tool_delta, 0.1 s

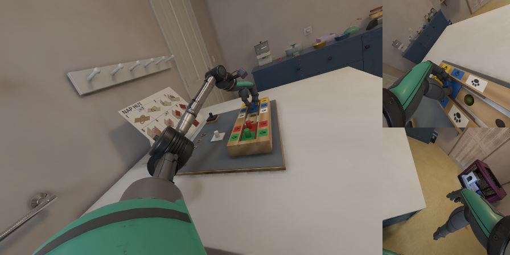R 287 32 -39, 0 100 0, 94 0 33, 96, tips 15 -12 123, 21 106 124, 4 106 125, -13 107 122, -28 104 102. L 192 224 680, 9 99 8, -83 12 -55, 9, tips 15 -33 124, 24 -57 125, 6 -58 126, -10 -43 56, -22 -42 51. Base. Head 72 11. Camera 291, -13 30 94, 92 38 0

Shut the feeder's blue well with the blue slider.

R500500500 L500500500500500500491t501493498i499505498m500503498r500500500l500500500 B500500500
